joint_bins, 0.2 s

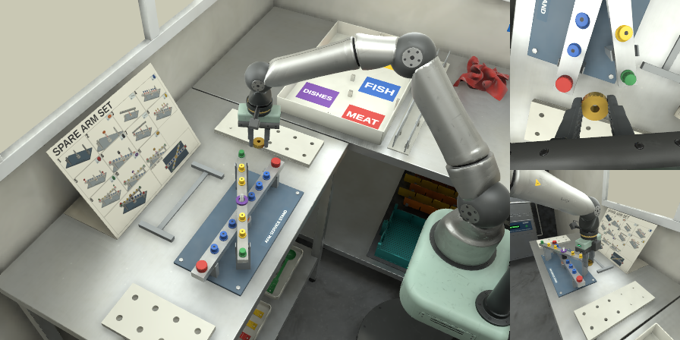R joints 25 42 42 82 -29 67 -94, 632 6 135, 1 0 -100, 91 41 0, 31. Torso joints 483. Camera 168 891 1089, 32 -60 -73, -88 -48 0

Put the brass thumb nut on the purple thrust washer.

119 120 139 129 128 138 111 0 128
